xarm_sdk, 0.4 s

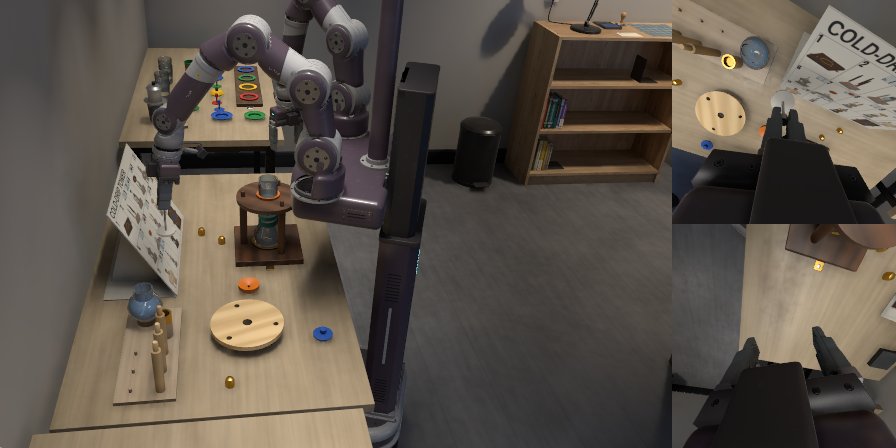R 265 -284 244, 0 0 -100, 71 71 0, 78. L 435 252 290, 11 9 -99, 57 -82 -1, 11. Base. Camera -211 1540 1103, 14 -84 -52, -98 -20 6
right.set_servo_cartesian([264.8, -283.8, 243.9, 179.9, 0.1, 135.1])
right.set_gripper_position(704)
left.set_servo_cartesian([435.1, 251.5, 290.2, -179.6, -8.3, 34.5])
left.set_gripper_position(96)
base.move(0.0, 0.0, 0.0)

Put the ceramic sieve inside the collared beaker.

right.set_servo_cartesian([264.7, -283.6, 244.0, 179.8, 0.1, 135.1])
left.set_servo_cartesian([378.6, 158.9, 322.6, -179.6, -7.8, 39.5])
left.set_gripper_position(72)
base.move(0.1, 0.2, 0.0)
